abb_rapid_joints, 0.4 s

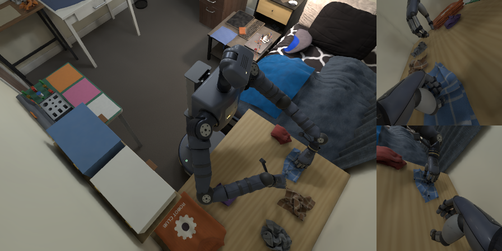R joints 48 42 -61 106 54 -58 11, 531 -104 93, 3 3 -100, 71 70 4, 41, tips 15 19 124, 21 75 125, 4 75 126, -13 75 122, -27 77 109. L joints 50 19 -43 47 84 -74 -82, 610 137 -6, 0 -8 -100, -3 100 -8, 11, tips 15 -37 122, 21 -61 125, 4 -65 125, -13 -62 121, -28 -63 109. Torso joints 721. Base. Camera 301 -566 1310, -29 33 -90, 79 62 -3
T_ROB_R: MoveAbsJ [48.5,42.2,-60.8,106.1,54.0,-58.0,11.5], vmax, fine, tool0;
T_ROB_R: g_MoveTo 40.9;
T_ROB_R: Set_thumb [15.1,18.9,124.0];
T_ROB_R: Set_index [20.9,74.6,125.3];
T_ROB_R: Set_middle [4.3,74.9,125.5];
T_ROB_R: Set_ring [-12.8,74.8,122.0];
T_ROB_R: Set_little [-27.5,76.8,109.0];
T_ROB_L: MoveAbsJ [49.9,19.3,-43.3,47.2,84.4,-74.3,-81.7], vmax, fine, tool0;
T_ROB_L: g_MoveTo 11.2;
T_ROB_L: Set_thumb [15.4,-37.1,121.9];
T_ROB_L: Set_index [21.1,-61.3,124.6];
T_ROB_L: Set_middle [4.1,-65.3,124.7];
T_ROB_L: Set_ring [-12.7,-61.6,121.3];
T_ROB_L: Set_little [-27.9,-63.3,109.0];
Set_torso [721.0];
Set_base [0.0,0.0,0.0];

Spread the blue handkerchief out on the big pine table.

T_ROB_R: MoveAbsJ [48.5,42.2,-60.8,105.9,54.1,-58.0,11.4], vmax, fine, tool0;
T_ROB_R: Set_thumb [15.3,18.5,124.0];
T_ROB_R: Set_index [20.9,74.5,125.3];
T_ROB_R: Set_ring [-12.7,74.1,121.9];
T_ROB_R: Set_little [-27.2,76.5,108.9];
T_ROB_L: MoveAbsJ [50.0,19.0,-43.2,46.4,84.5,-74.2,-82.2], vmax, fine, tool0;
T_ROB_L: g_MoveTo 0.0;
T_ROB_L: Set_thumb [15.4,-41.9,122.2];
T_ROB_L: Set_index [21.2,-56.7,124.2];
T_ROB_L: Set_middle [4.1,-61.3,124.7];
T_ROB_L: Set_ring [-12.6,-57.7,121.3];
T_ROB_L: Set_little [-28.0,-59.8,109.0];
